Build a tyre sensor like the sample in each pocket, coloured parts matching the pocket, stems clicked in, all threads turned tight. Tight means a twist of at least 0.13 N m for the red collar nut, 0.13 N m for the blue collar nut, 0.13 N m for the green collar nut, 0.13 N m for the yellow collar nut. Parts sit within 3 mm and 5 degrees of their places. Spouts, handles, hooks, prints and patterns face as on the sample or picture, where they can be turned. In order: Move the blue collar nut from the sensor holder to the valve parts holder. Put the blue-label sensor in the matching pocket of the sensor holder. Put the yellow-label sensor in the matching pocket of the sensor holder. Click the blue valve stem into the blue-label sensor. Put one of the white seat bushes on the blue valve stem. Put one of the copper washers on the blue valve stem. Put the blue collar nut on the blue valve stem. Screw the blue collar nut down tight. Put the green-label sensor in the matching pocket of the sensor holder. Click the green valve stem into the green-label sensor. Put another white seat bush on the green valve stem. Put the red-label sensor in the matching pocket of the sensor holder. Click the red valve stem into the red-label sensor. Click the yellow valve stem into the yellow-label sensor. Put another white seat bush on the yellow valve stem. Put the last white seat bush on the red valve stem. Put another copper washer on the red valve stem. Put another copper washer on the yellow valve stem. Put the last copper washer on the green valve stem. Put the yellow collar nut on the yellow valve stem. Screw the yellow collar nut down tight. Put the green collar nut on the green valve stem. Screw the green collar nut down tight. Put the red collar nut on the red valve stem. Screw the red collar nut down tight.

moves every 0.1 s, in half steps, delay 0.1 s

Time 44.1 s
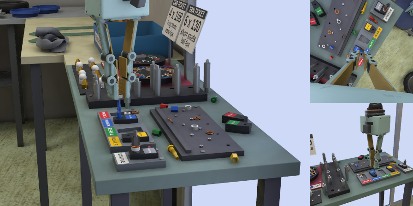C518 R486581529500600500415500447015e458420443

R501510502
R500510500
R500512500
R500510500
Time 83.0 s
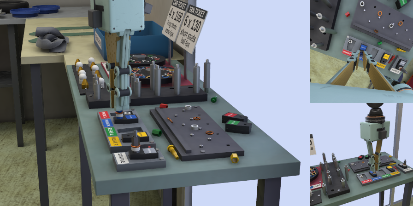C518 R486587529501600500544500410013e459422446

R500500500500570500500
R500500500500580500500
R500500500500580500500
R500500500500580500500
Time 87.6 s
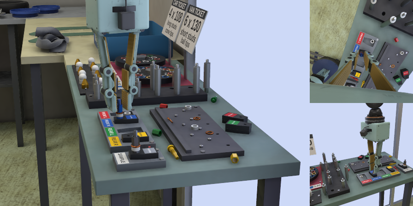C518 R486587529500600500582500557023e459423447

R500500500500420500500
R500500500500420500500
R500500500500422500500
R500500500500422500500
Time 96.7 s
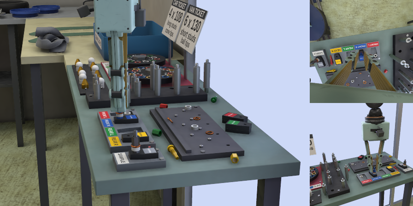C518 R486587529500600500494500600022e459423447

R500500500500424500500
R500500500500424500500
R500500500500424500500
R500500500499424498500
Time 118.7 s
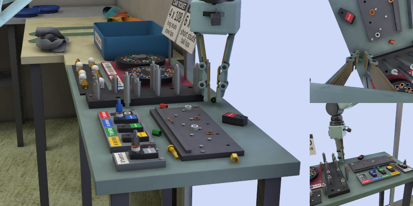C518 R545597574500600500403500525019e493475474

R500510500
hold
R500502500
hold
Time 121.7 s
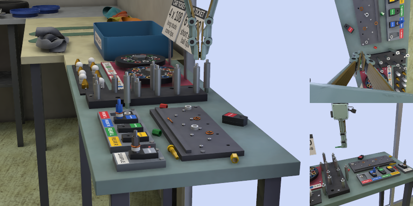C518 R534567565501600501400500509003e484449462

R512560490498480501500
R530570498498480501500
R544578505498480501500
R552576508500480500500
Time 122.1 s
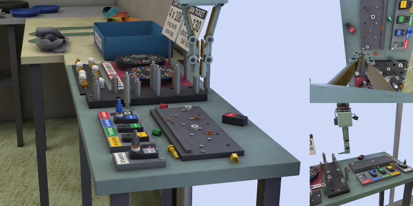C518 R535579562500600500400500493003e486453464

R548570509502484499500
R538560507503490497500
R524540506503494497500
R511524504503496497500
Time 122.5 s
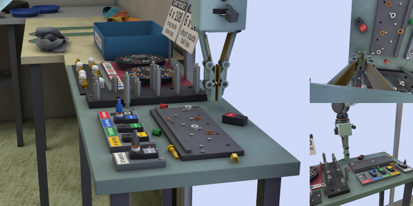C518 R546596564499600499402499480003e495468469

R503512500
hold
R500502500
R500502500
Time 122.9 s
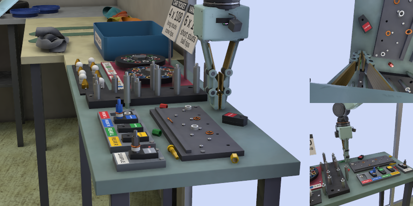C518 R547598564500600500402500479003e495468469

hold
hold
hold
R500500500500500500510
R500500500500500500509
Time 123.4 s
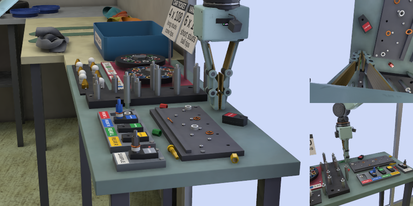C518 R547599564500600500402500479003e495468469

hold
hold
R500498500
R500492500
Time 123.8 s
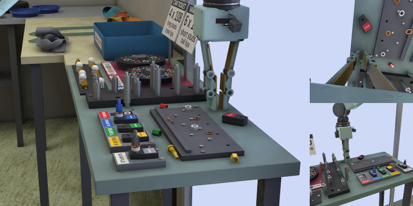C518 R547599564500600500402500479015e495468469

R500482503
R500474506
R497474515494500500507
R494480529490500498500
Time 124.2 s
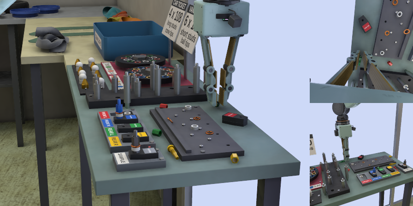C518 R547594565500600500402500479015e494468470

R492492539489500496500
R492498539489500496500
R492502531490500498500
R496504517
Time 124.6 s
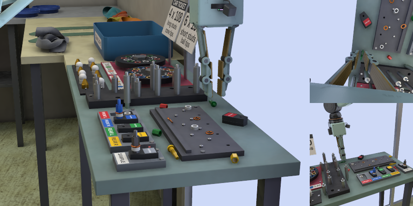C518 R545592573502600492402500479022e492482478

R498500507
R498500504500500500500
hold
hold
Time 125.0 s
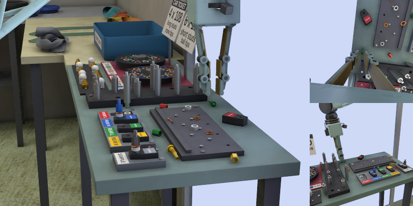C518 R545592575502599490402500479022e492485479

hold
hold
R497504500500504500500
R497508500500508500500
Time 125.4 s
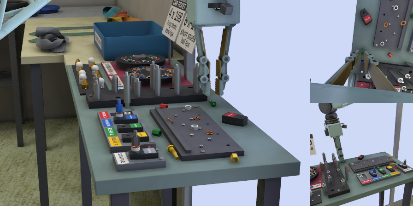C518 R545592575502599490402500479022e492484479

R494514500500510500500
R494520500500510500500
R497522500
R500520500500502500500
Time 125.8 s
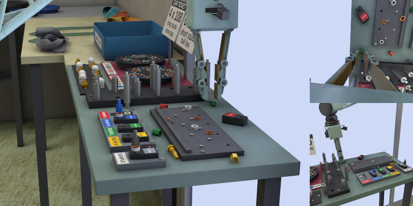C518 R544596575501599490401500486022e492485480

R500516500
R500512500
hold
R500502500500500500490
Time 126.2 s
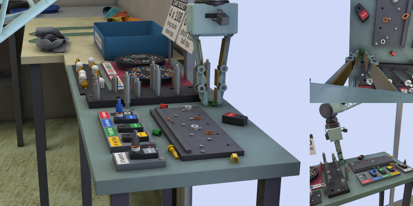C518 R544599575501599490401500487022e492487480

R500502500500500500490
R500502500500500500490
hold
R500502500500500500489
hold
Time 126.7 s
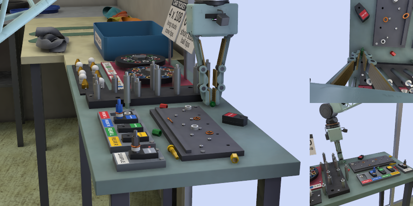C518 R544599575501599490401500487012e492487480

hold
hold
hold
hold
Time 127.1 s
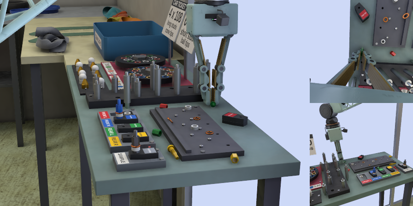C518 R544599575501599490401500487007e492487480

R499492498499502498500
R495482494499504496500
R485466486498512489500
R476452478496522480500
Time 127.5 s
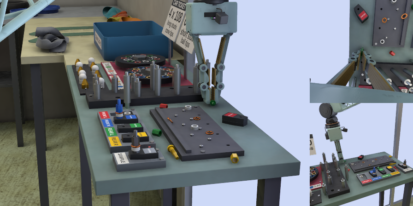C518 R543597574502599489401501488007e491485480

R465438469495532470500
R457432460494540463500
R451430455497542457500
R449436454499544456500
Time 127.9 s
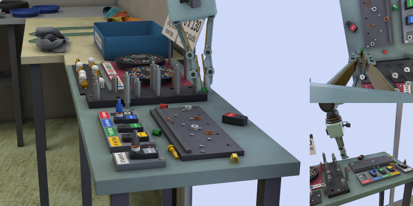C518 R536585568519597486403521512007e479466476

R449446454502544456500
R452458454502542456500
R454472456505538456500
R455486457507536457500
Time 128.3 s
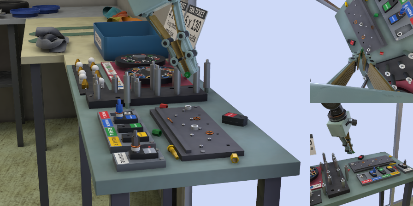C518 R524573556546586479426551545007e457448471

R455494457512536455500
R455500457515534456500
R454502456515532456500
R454502456519530455500
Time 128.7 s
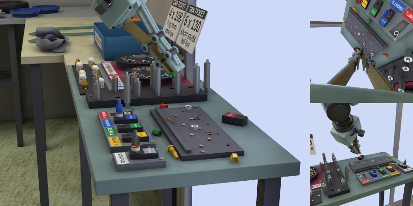C518 R514572546566570474459563566007e443446472

R452502454520528453500
R451504453523526451500
R451506453526526451500
R451504453528522450500
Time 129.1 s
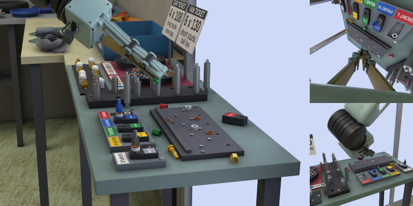C518 R505573538580552471491558581007e433449475

R450504451529520448500
R450508451531516447500
R451514450534514447500
R454524453532510451500
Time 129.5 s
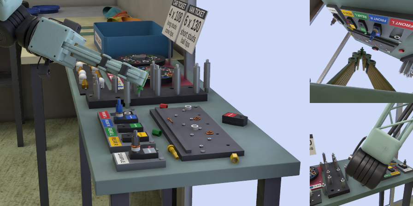C518 R493574525592524470522530593007e417460482

R458534457527508455500
R468540467521506466500
R480544480514504477500
R491542489508502488500
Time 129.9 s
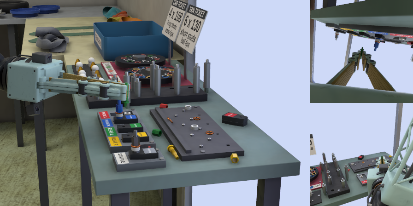C518 R485582517595503470530504595007e410476490

R496540495
R499530498
R498518501501500502500
R500510500
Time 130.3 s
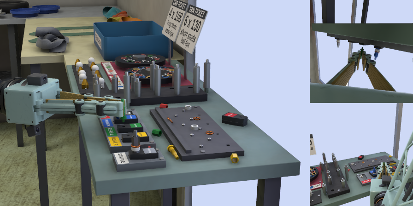C518 R484589516595499469531500595007e409483493

hold
hold
hold
hold
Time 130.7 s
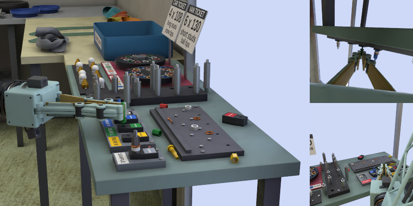C518 R484590516595500469531500595007e409483493

hold
hold
R500504497
R500506497
R500508500
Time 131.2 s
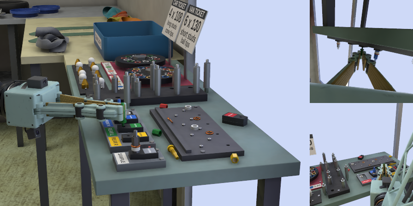C518 R484591516595500469531500595007e409483493

R498510501
R500510500
R500508500
R500508500
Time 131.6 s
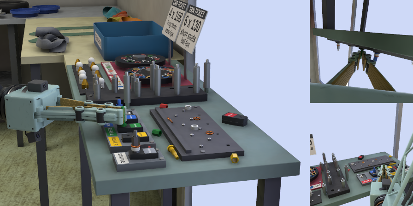C518 R484592516595500469531500595007e409485494

R500512500
R500514500
R500500500500500500500
hold
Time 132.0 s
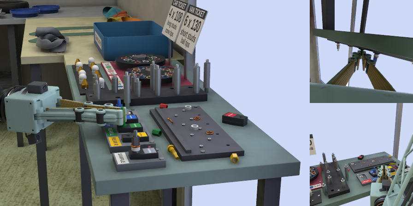C518 R484593516595499469531500595007e409486494

hold
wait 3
R500502500500500500513
hold
hold
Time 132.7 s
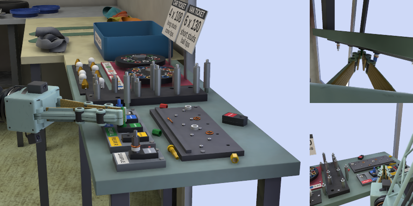C518 R484593516595499469531500595014e409486494

hold
R500498500501500502500
R500494500
R500486500
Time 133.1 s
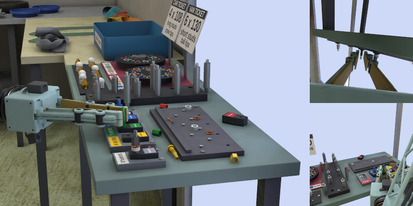C518 R484592516595500469531500595021e409485494

R500474500
R501460502501498502500
R502452511505496509500
R503448524513492518505
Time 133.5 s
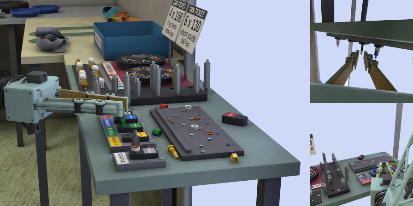C518 R484585517596503471529499596021e409476490

R505454536521486527500
R507466544526482536500
R508474549528482542500
R510486555533480548500
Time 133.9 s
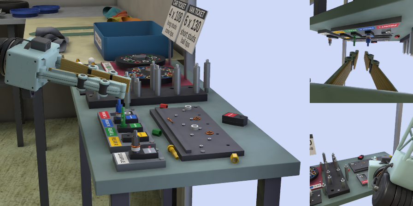C518 R485577525595525482521489597026e411458481

R513500560536480554500
R514512562534480558500
R514526562533480559500
R514536562533482559500
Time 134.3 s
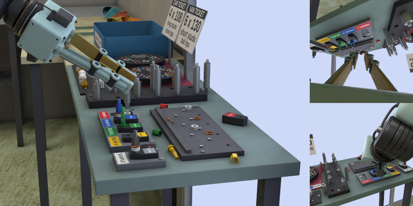C518 R488578538580560505516472595026e421435464

R512544553530486553500
R513546542522488544500
R507538526515490529500
R505528512509494516500
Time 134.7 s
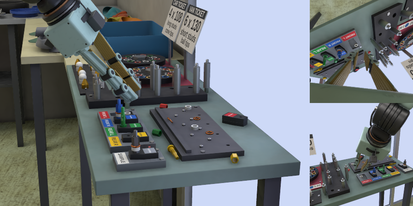C518 R491588549554581524520460590026e437427456

R500516503
hold
hold
R503500500
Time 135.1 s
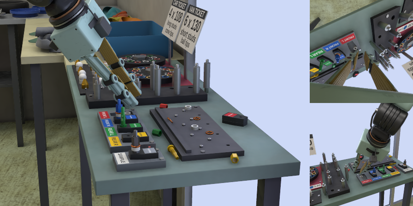C518 R491590550551582526520459589026e439427456

hold
hold
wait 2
R503502500
R504504502
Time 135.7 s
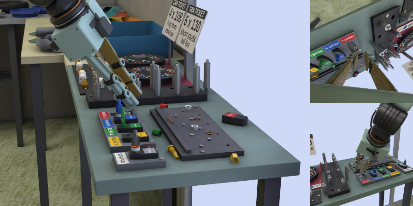C518 R491590550551582526520459589026e439427456

R501508502
R500508500
R500508500
R500508500
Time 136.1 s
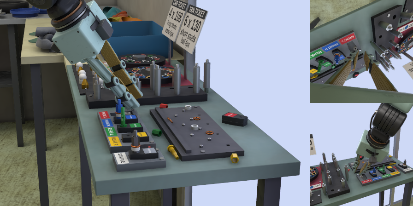C518 R491592550551582526519459589026e440428457

R500510500
R500506500
hold
R500502500
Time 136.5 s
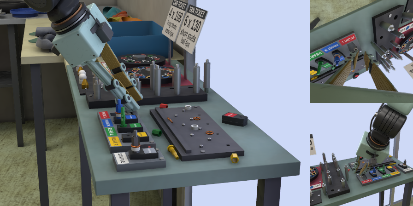C518 R491593550551582526520459589026e440429458

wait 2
R497502500
R496502498
R495502497
R493500495
R489500494
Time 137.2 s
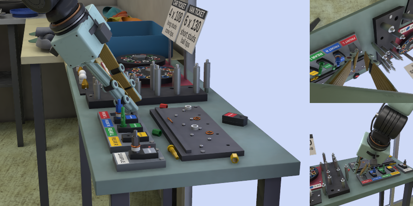C518 R490593549551582526520459589026e439429458

R489500494
R489500494
R489502494
R493500495
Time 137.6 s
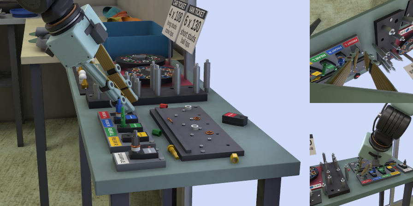C518 R488593548551582526519459589026e438428457

R496500498
R499500498
hold
hold
hold
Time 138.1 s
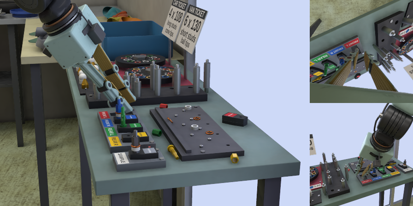C518 R487593547551582526520459589026e437428457

R500498500
R500496500
R500492500
R500490500
R500490500500502500500
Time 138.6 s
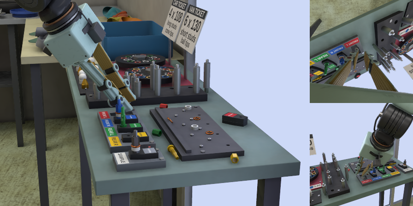C518 R487592547551582526520459589026e437427456

R497490500500508500500
R497488500500524497500
R496488498500540497500
R493492498499554498500
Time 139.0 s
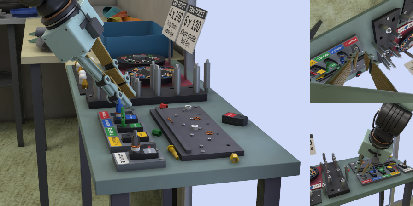C518 R487589547554582520530459586026e434428458

R493494498496564501500
R493498498491568508500
R497502497486568515500
R500502494484566524500
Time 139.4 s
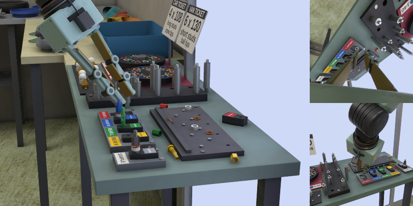C518 R485588546553584490569464563026e435440468

R502506493483562533500
R505508493485554537500
R505514496488540535500
R505514496491526526500
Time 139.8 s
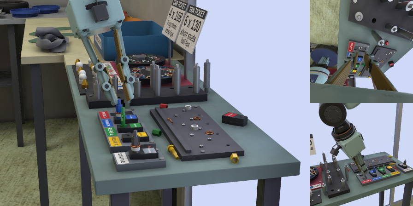C518 R486589545522590463595490530026e451454477

R503510497495514515500
R502508499498506507500
hold
hold
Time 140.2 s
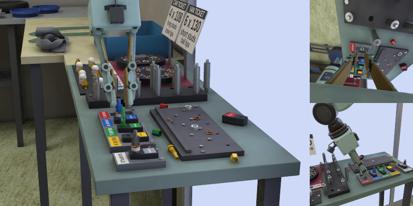C518 R486591545509591459598500521026e456458478

hold
hold
hold
R502504499500500500496
R502506499
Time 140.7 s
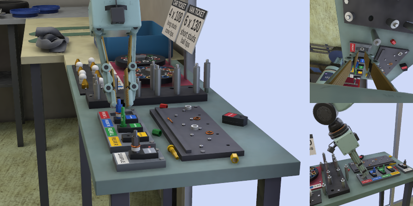C518 R486591545509591459598500521026e456458478

R503512500
R503516500
R502518499
R500516500
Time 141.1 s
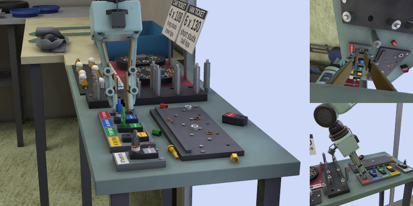C518 R486594545509591458598500521022e456460479

R500512500
R500508500
hold
hold
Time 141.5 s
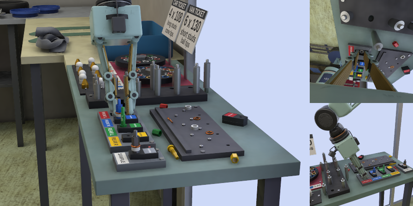C518 R486596545509591459598500521022e456461480

R500500500500502500490
hold
hold
hold
hold
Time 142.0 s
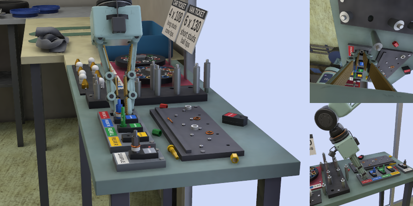C518 R486596545508591458598500521015e457461480

hold
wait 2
R500490500
R500480500
R500466500
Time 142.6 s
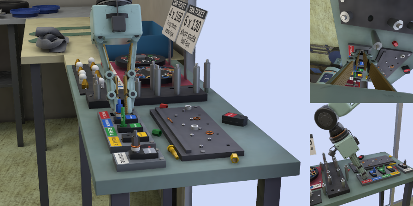C518 R486594545509591459598500521015e456460479

R500454497
R501446483
R504444468
R505446445
